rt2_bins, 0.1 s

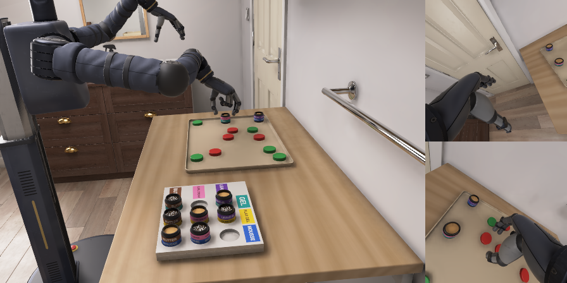R 593 -127 84, 0 0 -100, 89 -45 0, 50, tips 15 14 124, 24 79 125, 6 80 125, -10 40 66, -21 39 60. L 495 269 320, 0 0 -100, -100 0 0, 96, tips 15 12 123, 21 -106 124, 4 -106 125, -13 -107 122, -28 -104 102. Base. Camera 183 -1261 467, 28 88 -38, 95 -32 -6

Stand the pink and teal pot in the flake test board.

0 135 145 127 128 129 133 122 128 128 128 128 128 128 128 128 128 128 128 128 128 128 128 128 128 128 128 128 128 0 128 128 128 128 128 128 128 128 128 128 128 128 128 128 128 128 128 128
